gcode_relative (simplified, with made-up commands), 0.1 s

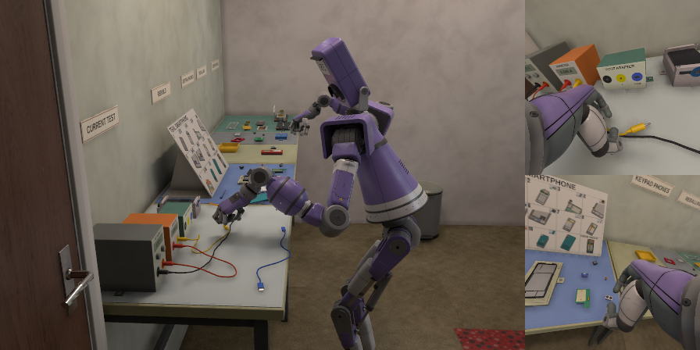R 431 -389 1101, 5 29 -95, 98 -18 0, 12, tips 17 28 107, 17 66 108, 6 43 74, -10 40 66. L 419 468 968, 22 -21 -95, -69 -72 0, 12, tips 18 -28 107, 18 -67 108, 6 -44 74, -10 -40 66. Base. Camera -331 1984 1667, 36 -89 -29, -93 -37 -2

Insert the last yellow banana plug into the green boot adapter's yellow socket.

T1 G91 G1 X0.0 Y0.0 Z0.0 A0.0 B0.0 C0.0 S11.3
T2 G91 G1 X-0.2 Y-2.3 Z-1.0 A0.0 B0.0 C-0.5 S12.0
